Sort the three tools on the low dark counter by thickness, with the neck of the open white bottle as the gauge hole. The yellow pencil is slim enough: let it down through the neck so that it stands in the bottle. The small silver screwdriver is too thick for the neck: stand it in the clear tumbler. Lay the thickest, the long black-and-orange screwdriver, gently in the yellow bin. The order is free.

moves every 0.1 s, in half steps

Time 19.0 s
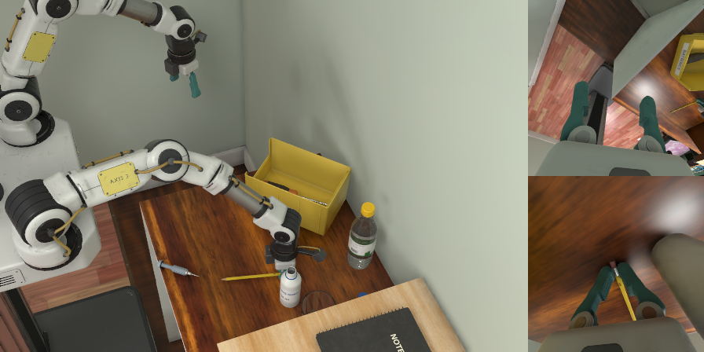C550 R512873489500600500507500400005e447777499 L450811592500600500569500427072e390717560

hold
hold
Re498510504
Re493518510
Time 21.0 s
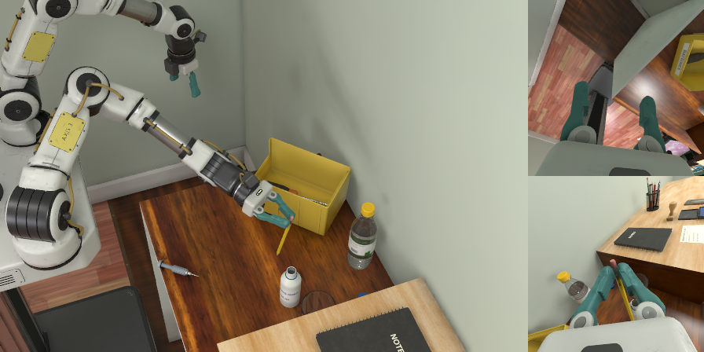C550 R514801476579515441441500420004e407755526 L450811592500600500569500427072e390717560

R506488468479516473500e525560509
Re514530502
R500498496497502497500
hold
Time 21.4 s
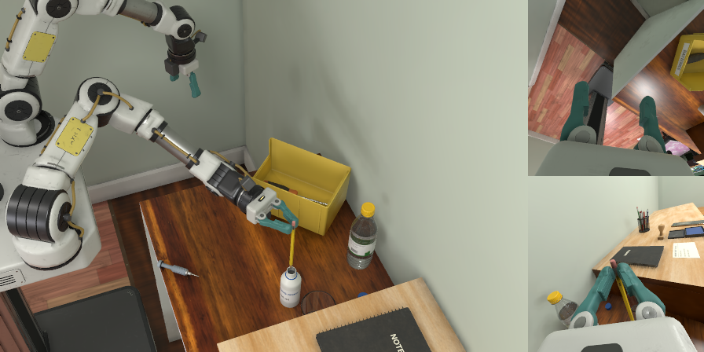C550 R515800472576500435435500424004e410763527 L450811592500600500569500427072e390717560

hold
R502506496
R504512495
R502518496
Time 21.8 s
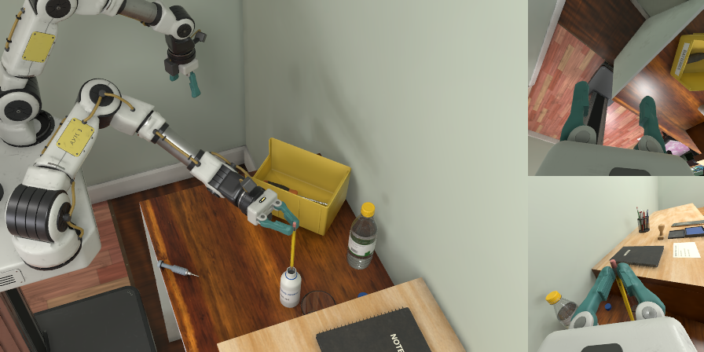C550 R516801471576500435435500424004e411764527 L450811592500600500569500427072e390717560

R499524497
R498538499
R498554499
R499572497
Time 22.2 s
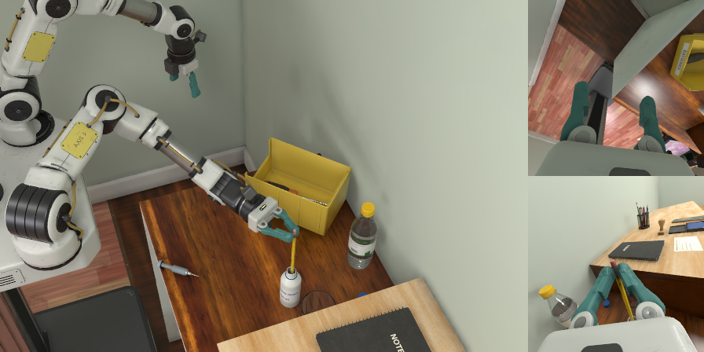C550 R516809471576500435435500424004e412769527 L450811592500600500569500427072e390717560

R499584497
R498588499
R496586498
R496570498
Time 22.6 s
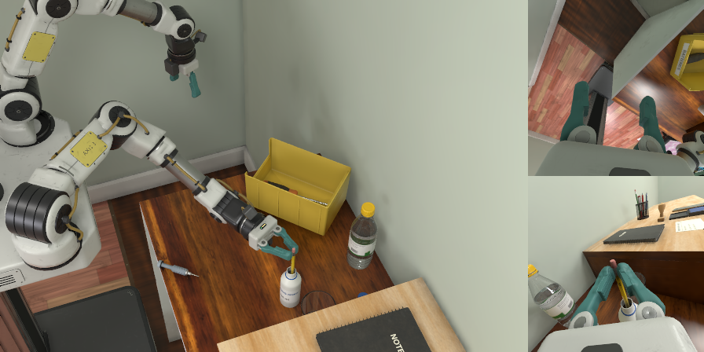C550 R516826471576500435435500424004e416780526 L450811592500600500569500427072e390717560

R497552497
R498528499
hold
hold
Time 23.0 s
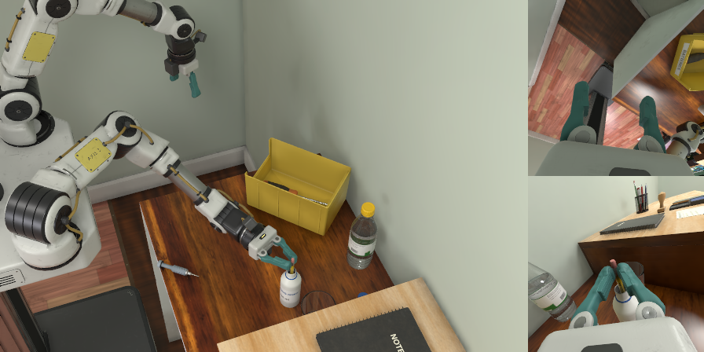C550 R516834471576500435435500424004e418785525 L450811592500600500569500427072e390717560

hold
hold
R499498497500500500522
hold
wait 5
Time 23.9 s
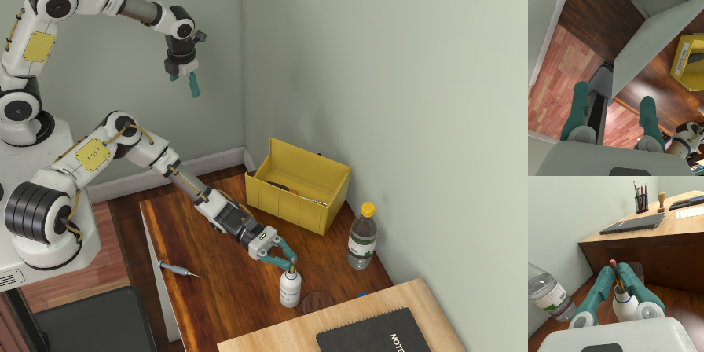C550 R516833471576500435435500424004e418785525 L450811592500600500569500427072e390717560

hold
hold
hold
R495498502
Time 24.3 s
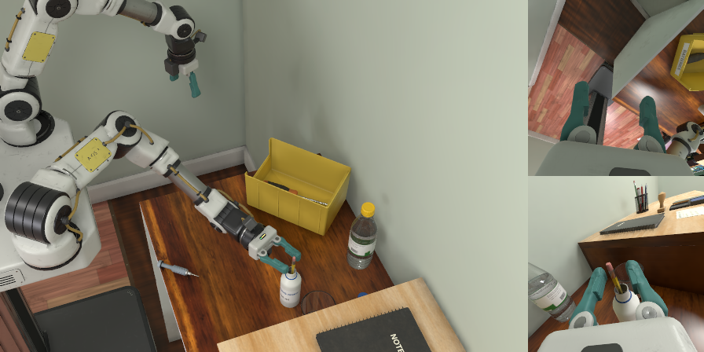C550 R516833471576500435435500424028e418785525 L450811592500600500569500427072e390717560

R473492521
R447488544502500501500
R428488566505498504500
R421492578510496511500
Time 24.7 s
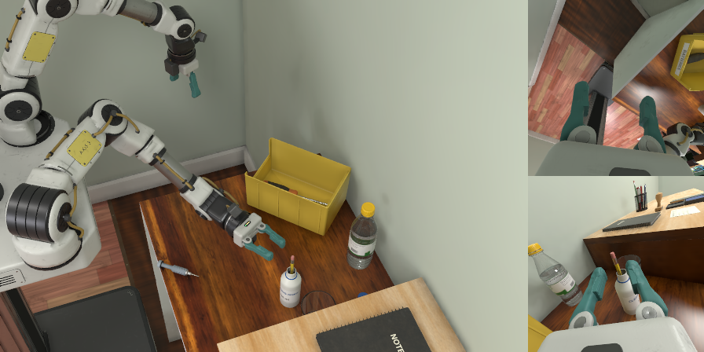C550 R505832481577503436436500423028e410780529 L450811592500600500569500427072e390717560

R412506572522494525500
R402520561532490541500
R393532548537488550500
R389538537538486552500
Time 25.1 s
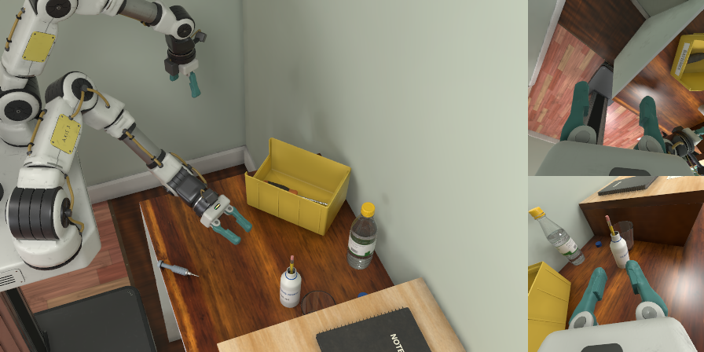C550 R486836493576537446442500419028e397760530 L450811592500600500569500427072e390717560

R386544528536486551500
R383548520535486553500
R384550513534488555500
R385550507533488559500
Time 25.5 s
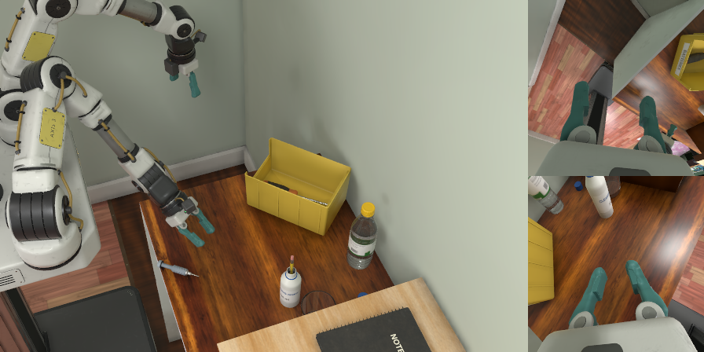C550 R463846497560572466450500413028e389745524 L450811592500600500569500427072e390718560

R387552502534486561500
R394550496533484563500
R409546492530484564500
R428538489528486563500e576494493
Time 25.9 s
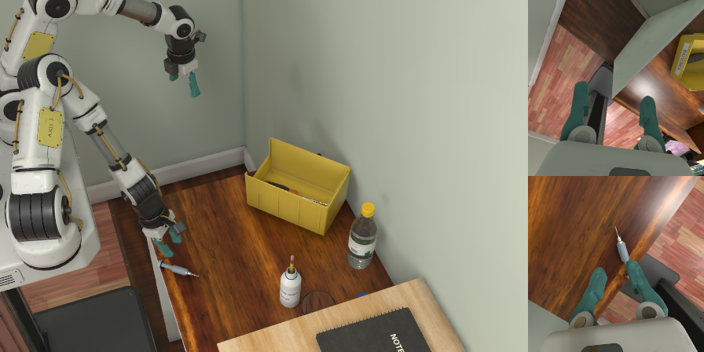C550 R444855497526596488460500408028e389741522 L450811592500600500569500427072e390718560

R455528488525488557500e587500491
R475516488519490546500
R489506491512494527500
R494500495
